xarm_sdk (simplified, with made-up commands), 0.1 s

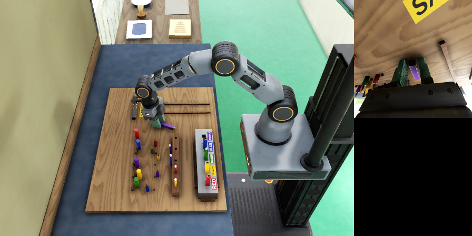R 553 -35 30, -24 10 -97, -40 -92 0, 27. Base. Camera 466 934 1088, 0 -68 -73, -100 0 -1
arm.set_servo_cartesian([553.1, -35.0, 29.9, -179.9, 14.9, -23.5])
arm.set_gripper_position(248)
base.move(0.0, 0.0, 0.0)

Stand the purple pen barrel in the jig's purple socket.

arm.set_servo_cartesian([552.5, -34.4, 42.3, -179.9, 14.4, -23.5])
